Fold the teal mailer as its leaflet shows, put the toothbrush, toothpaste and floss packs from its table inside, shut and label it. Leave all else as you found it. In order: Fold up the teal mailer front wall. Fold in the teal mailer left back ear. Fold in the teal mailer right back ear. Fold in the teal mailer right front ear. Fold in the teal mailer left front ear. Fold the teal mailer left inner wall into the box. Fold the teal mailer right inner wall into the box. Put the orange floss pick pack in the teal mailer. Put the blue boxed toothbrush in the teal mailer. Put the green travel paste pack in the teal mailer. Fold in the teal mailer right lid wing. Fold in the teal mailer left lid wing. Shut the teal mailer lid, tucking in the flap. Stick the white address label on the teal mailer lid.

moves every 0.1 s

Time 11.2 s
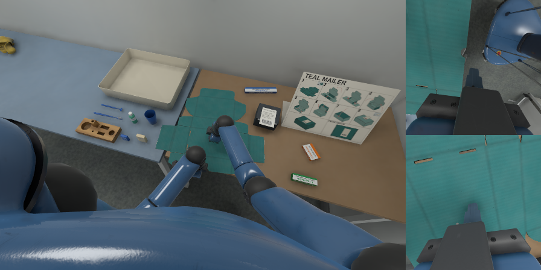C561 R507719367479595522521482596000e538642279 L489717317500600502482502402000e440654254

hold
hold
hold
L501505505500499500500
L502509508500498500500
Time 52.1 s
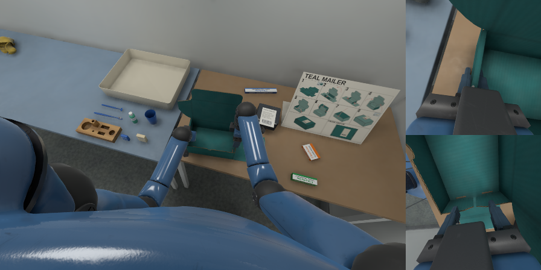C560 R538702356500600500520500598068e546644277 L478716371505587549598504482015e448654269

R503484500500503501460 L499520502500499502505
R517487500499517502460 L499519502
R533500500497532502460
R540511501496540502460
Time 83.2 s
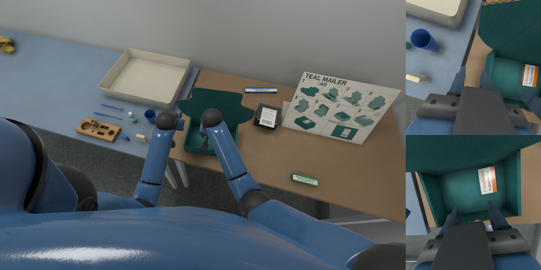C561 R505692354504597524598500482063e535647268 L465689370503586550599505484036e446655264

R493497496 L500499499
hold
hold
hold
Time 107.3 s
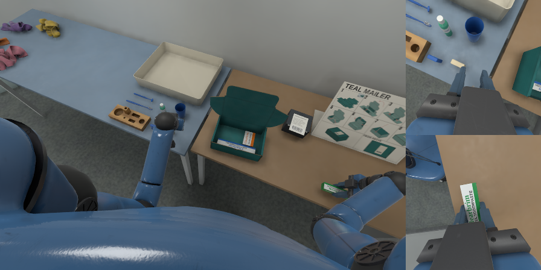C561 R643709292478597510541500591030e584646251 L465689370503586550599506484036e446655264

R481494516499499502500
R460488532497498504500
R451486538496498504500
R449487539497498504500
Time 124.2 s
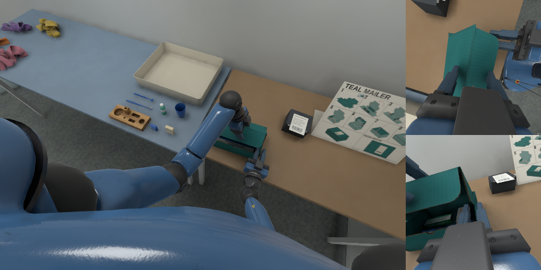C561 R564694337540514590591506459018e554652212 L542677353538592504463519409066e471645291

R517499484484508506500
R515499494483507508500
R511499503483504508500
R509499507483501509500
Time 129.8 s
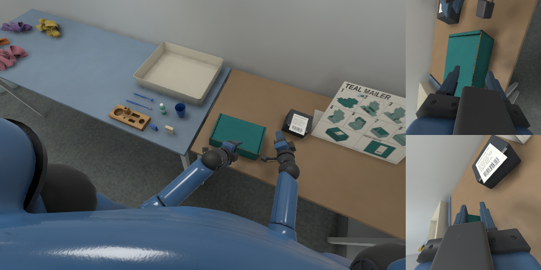C561 R592695358522536591555572458030e549655233 L536695339556566549474571434062e443655258

R518505503510514510500
R517505503510513510500
R516505502509511509500
R512503501508508507500
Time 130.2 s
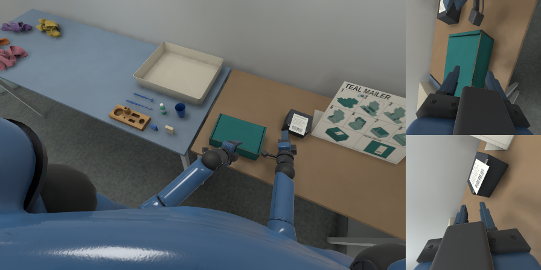C561 R599697359534527590537584461030e551655237 L536695339556566549474571434062e443655258

R509502501507505506500
R509503500507504505500
R510503500508504506500
R509502500508504506500
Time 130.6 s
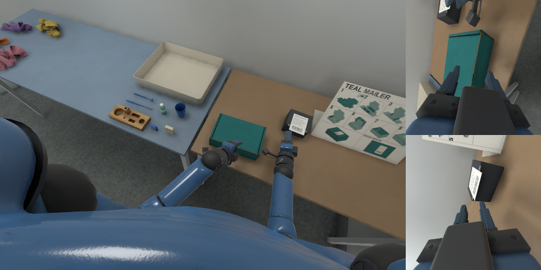C561 R604698360540519590525592469030e552654240 L536695339556566549474571434062e443655258

R510503500508504507500
R514504500512505510500
R517504500516506513500
R516504499515505513500
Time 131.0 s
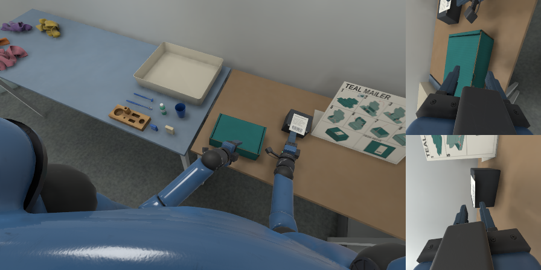C561 R610700360545509589509599486030e555654245 L536695339556566549474571434062e443655258

R512502498512503511500
R507501499506501506500
R502500499502500502500
hold
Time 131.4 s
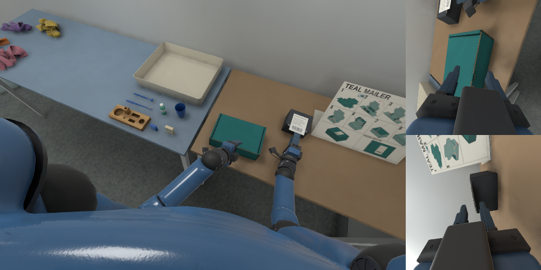C561 R613701359546503589499600497030e557653248 L536695339556566549474571434062e443655257

hold
R504500509
R509501517500500500494
R509501518 L500500500
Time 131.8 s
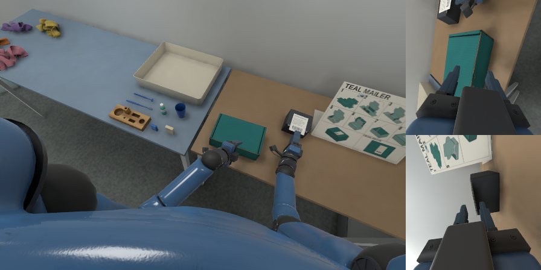C561 R615701363546503589499600498030e559652253 L536695339556566549474571434062e443655258

R507501513499500500490
R504500508
R502500504
hold
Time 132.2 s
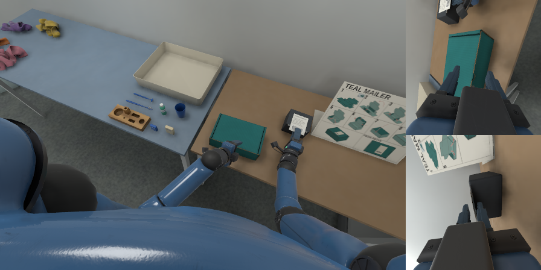C561 R617701366546503589499600497020e561651258 L536695339556566549474571434062e443655257

hold
R500500500500500500480
hold
hold
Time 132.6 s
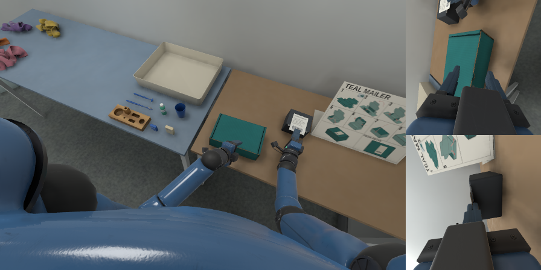C561 R617701367546503589499600497000e562651258 L536695339556566549474571434062e443655257

hold
hold
R500497500
R500495500
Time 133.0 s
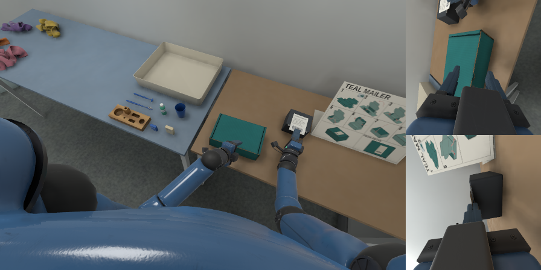C561 R617701367546503589499600497000e561651257 L536695339556566549474571434062e443655258

R500491499
R499488498
R498484496
R497480496
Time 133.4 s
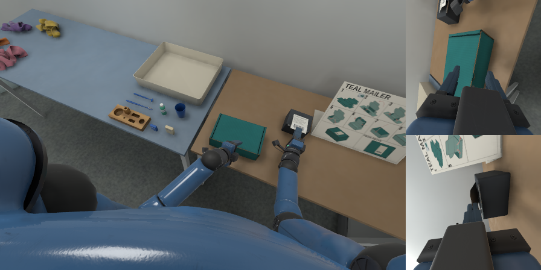C561 R617696366546504589499600497000e559652253 L536695339556566549474571434062e443655257

R497476495
R498476495
R499485496
R499495499
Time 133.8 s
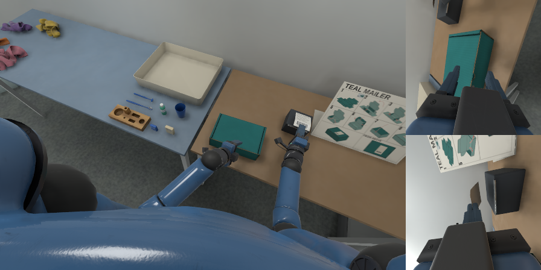C561 R616687364546503589499600497000e556654246 L536695339556566549474571434062e443655258

hold
hold
R478495498504500500500 L497490522498500500500
R456489496507499499500 L494481544496500501500
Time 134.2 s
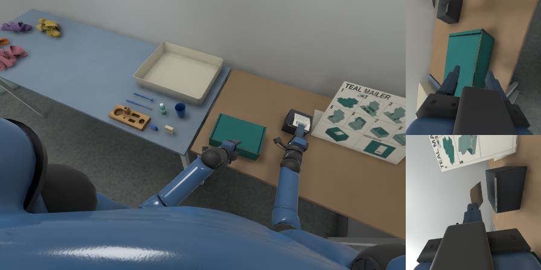C561 R614686364546503589499600498000e554654245 L536695340556567549474570434062e445655259

R445488493506499499500 L491482555
R441488493505499500500 L490489557501500500500
R440491492 L491494553503500500500
R440493492499500501500 L494495545501498499460
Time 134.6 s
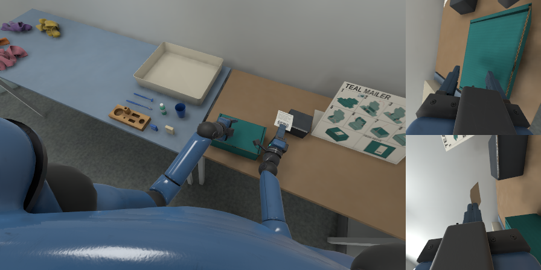C561 R587681361545495589499600506000e550655235 L533688367556568548473570433062e454653273

R440497490496499502500 L501494526492489498460
R440501489492498502500 L509493509481480497460
R440503487489497503500 L513492501476475496460
R442505487487495504500 L514491500475472495460
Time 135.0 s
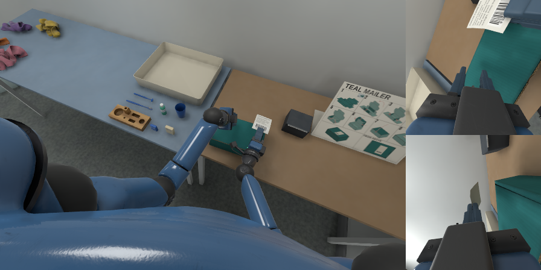C561 R563681357544505590496600497000e551654229 L535685374549574545491556417035e462650283

R450506488486495504500 L514491499476471495472
R461505491488495503500 L513491499476470496500
R479502495493496502500 L513491498476469496500
R494500499 L513490498477469496500
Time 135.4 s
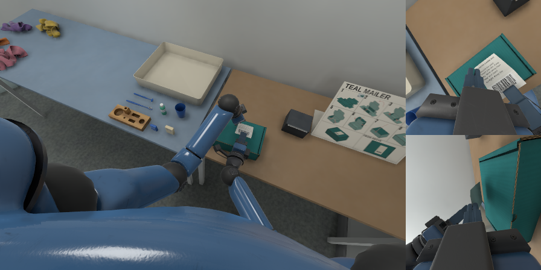C561 R543683353537523590491597478000e553654228 L541682374536587534534522409004e472644293

L514490497478469496500
L514490497479469496500
R500500500 L513491497481472497500
L511491497483475498500
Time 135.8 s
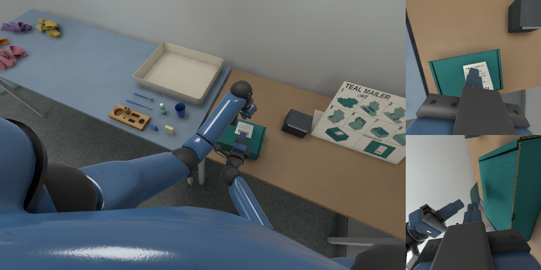C561 R543683353536524590491597477000e552654228 L546678372528594519573492433000e480636302

L509492497486479499500
L507494498489484499500
L504497499494491499500
hold
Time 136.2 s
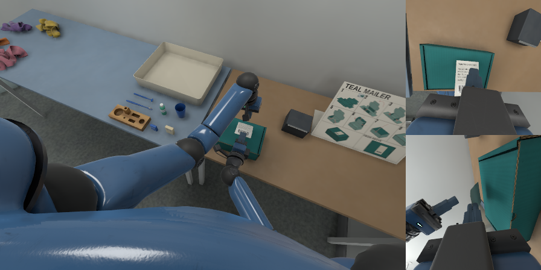C561 R543683353536524590491597477000e552654228 L550675371525596508589480459000e485631306

hold
hold
hold
R500511500 L499512500
R500523500 L499524499
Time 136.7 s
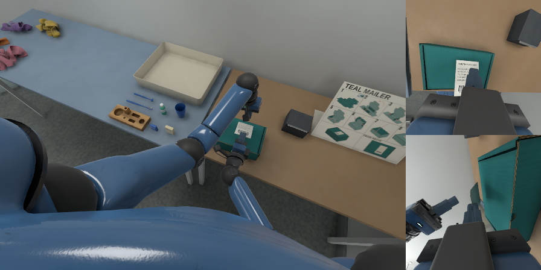C561 R543684353536524590491597478000e552654228 L550675371526596508589480460000e484631306

R499525500 L499530499
R499523500 L500531500
R500518499 L500531500
R500512499 L500528500
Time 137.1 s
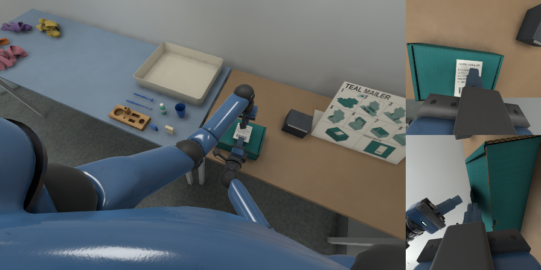C561 R543695353536524590491597478000e551655230 L550691371525596508589480460000e484632305

R500506500 L500523500
L500518500
L500513500
L500509500
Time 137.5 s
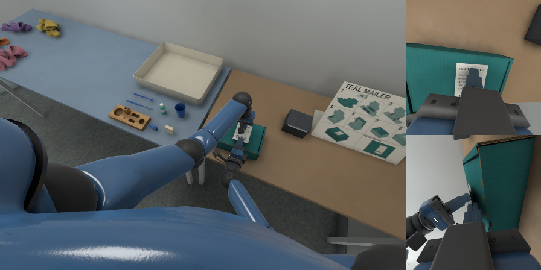C561 R543697353536524590491597478000e551655231 L550699371525596508589480460000e484631306

L500506500
R500500499500500500512 L500506500
hold
hold
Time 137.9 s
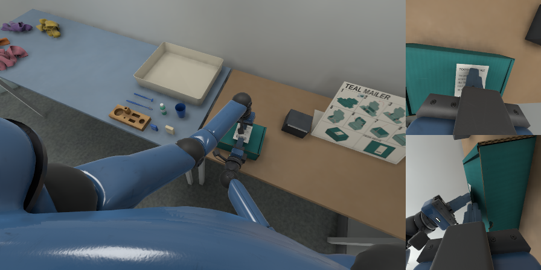C561 R543697353536524590491597478000e551655232 L550700372526596508589480460000e485631307

hold
hold
hold
hold
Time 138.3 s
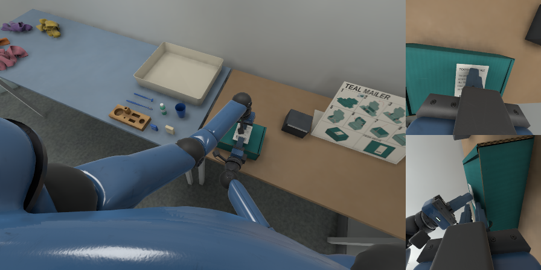C561 R543697353536524590491597478012e551655232 L550700372526596508589480460000e485631307

hold
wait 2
R500501502
R501501503
hold
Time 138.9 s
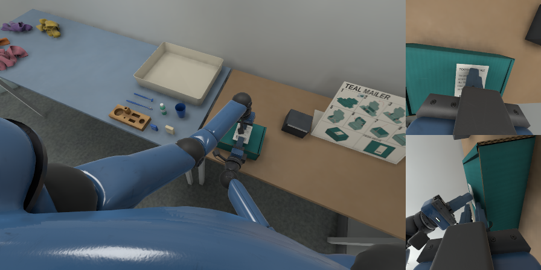C561 R543697353536524590491597478012e551655232 L550700372525596508589480460000e485631307

hold
hold
R498498495
R496495489
R493493482
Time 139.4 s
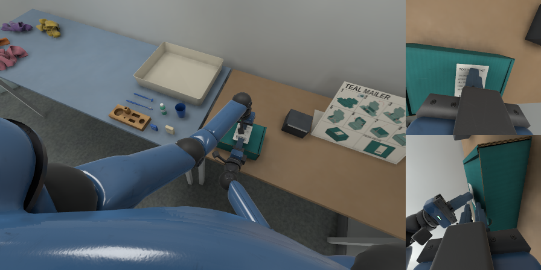C561 R542696351536524590491597478012e552655230 L550700372526596508589480460000e485631307

R491491477 L500504499
R491487477 L499496497
R492484480 L497489493
R495487486 L493488483
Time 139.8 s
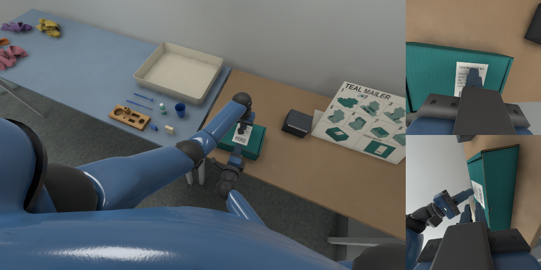C561 R537690340536524590491597477012e557654222 L549698370525596508589480460000e483633304

R497491492 L490494474
R498496496 L492504480
L497511492
L500513499
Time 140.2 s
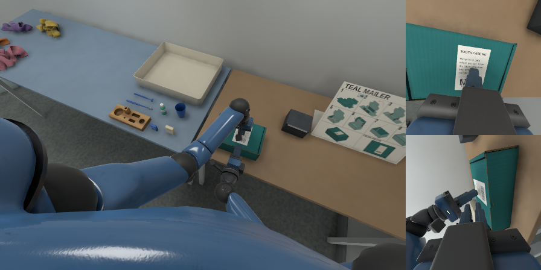C561 R537688339536524590491597478012e559653222 L547698363526596508589480460000e479639298

L500511501
L500506501
L500504500
L499497498
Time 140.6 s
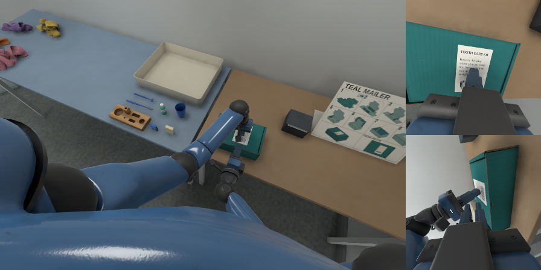C561 R537688339536524590491597478012e558653222 L547700363526596508589480460000e479639298

L497489493
L493488483
L490493474
L493503480
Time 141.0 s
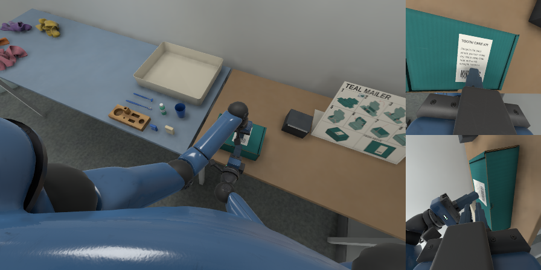C561 R537688338536524590491597478012e558653221 L544696355525596508589480460000e475643291

L497511492
L499513499
L500511501
L500506500
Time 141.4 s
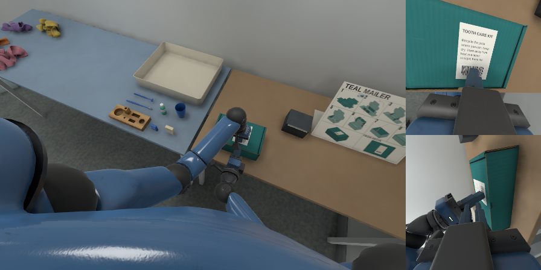C561 R537688338536524590491597478012e558653221 L543700354526596508589480460000e474644290

L500505500
hold
hold
hold
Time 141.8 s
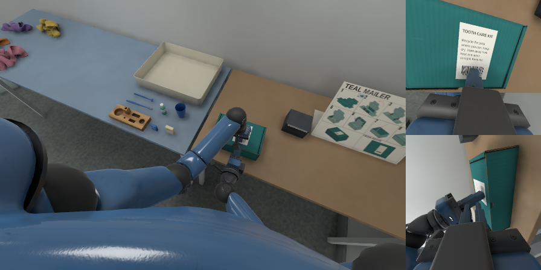C561 R537688339536524590491597478012e558653222 L543700354526596508589480460000e474644291

L500495500
R500499501500500500528 L500483500500500500540
R500494500 L500468500
R500489499 L500458500
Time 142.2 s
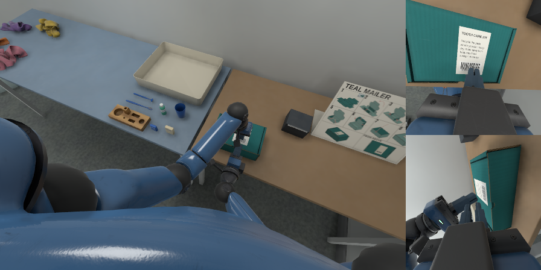C561 R537686338536524590491597478012e558653221 L543691353526596508589480460009e474644290

R500484499 L500452500
R500481499 L500453499
R500487500 L500471500
hold
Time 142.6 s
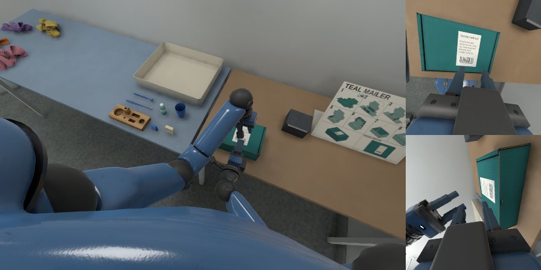C561 R537681338536524590491597478040e559653220 L543675354526596508589480460040e476642293

hold
L500500500
hold
R500500499
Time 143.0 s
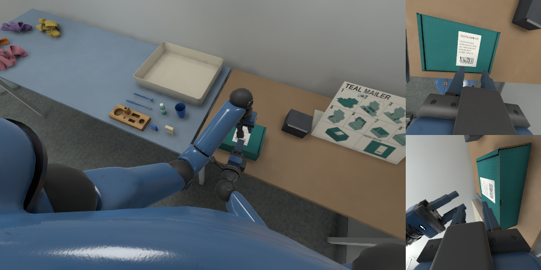C561 R537681338536524590491597478040e559653220 L543675353526596508589480460040e476642293

hold
hold
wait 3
R500499499
hold
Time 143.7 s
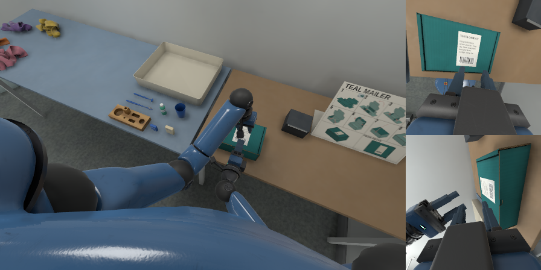C561 R537680338536524590491597478040e559653220 L543675353526596508589480460040e476642293

hold
R499500500
hold
hold
hold
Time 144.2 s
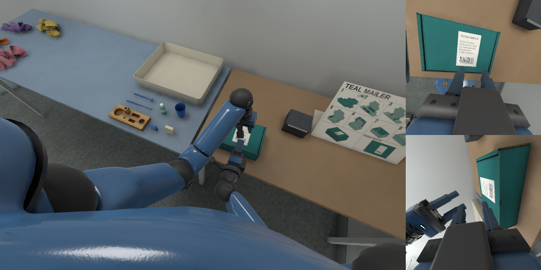C561 R536681338536524590491597478040e559653220 L543675353526596508589480460040e476642293

hold
hold
hold
hold
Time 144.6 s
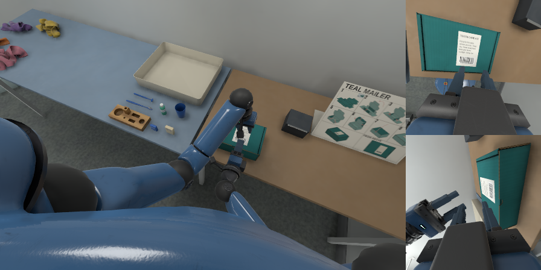C561 R536680338536524590491597478040e559653220 L543675354526596508589480460040e476642293

hold
hold
hold
hold
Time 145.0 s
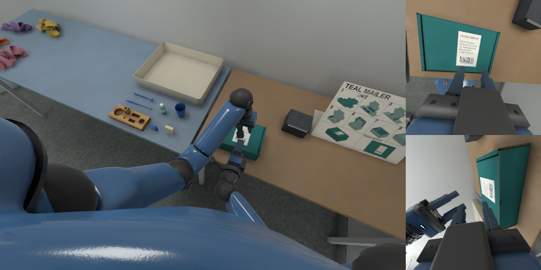C561 R536680338536524590491597478040e559653220 L543675353526596508589480460040e476642293

done
